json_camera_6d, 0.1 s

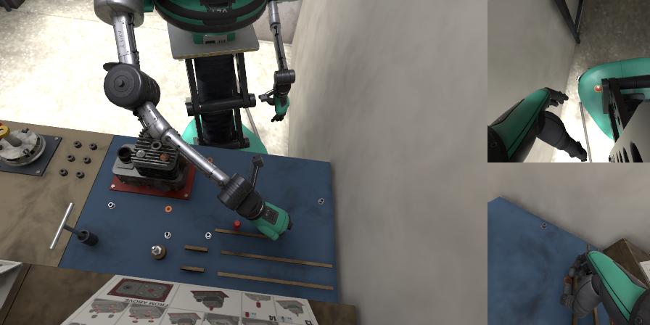R 76 171 734, -4 44 90, 93 34 -12, 6, tips 17 32 107, 18 61 108, 6 45 64, -10 42 58, -21 41 52. L 104 -235 1152, -44 -10 89, -53 -77 -35, 96, tips 15 12 123, 21 -106 124, 4 -106 125, -13 -107 122, -28 -104 102. Base. Camera 1522, 6 -48 -87
{"right": {"position": [0.076, 0.171, 0.734], "rotation": [0.358, -0.833, 0.421, 0.933, 0.340, -0.119], "gripper": 0.006, "thumb": [0.017, 0.032, 0.107], "index": [0.018, 0.061, 0.108], "middle": [0.006, 0.045, 0.064], "ring": [-0.010, 0.042, 0.058], "little": [-0.021, 0.041, 0.052]}, "left": {"position": [0.104, -0.235, 1.152], "rotation": [-0.724, 0.624, -0.293, -0.527, -0.775, -0.349], "gripper": 0.096, "thumb": [0.015, 0.012, 0.123], "index": [0.021, -0.106, 0.124], "middle": [0.004, -0.106, 0.125], "ring": [-0.013, -0.107, 0.122], "little": [-0.028, -0.104, 0.102]}, "base": [0.000, 0.000, 0.000]}

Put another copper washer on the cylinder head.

{"right": {"position": [0.071, 0.144, 0.692], "rotation": [0.317, -0.847, 0.426, 0.947, 0.305, -0.099], "gripper": 0.000, "thumb": [0.017, 0.034, 0.104], "index": [0.019, 0.057, 0.106], "middle": [0.006, 0.045, 0.064], "ring": [-0.011, 0.042, 0.058], "little": [-0.021, 0.041, 0.052]}, "left": {"position": [0.104, -0.236, 1.152], "rotation": [-0.724, 0.624, -0.293, -0.527, -0.775, -0.349], "gripper": 0.096, "thumb": [0.015, 0.012, 0.123], "index": [0.021, -0.106, 0.124], "middle": [0.004, -0.106, 0.125], "ring": [-0.013, -0.107, 0.122], "little": [-0.028, -0.104, 0.102]}, "base": [0.000, 0.000, 0.000]}
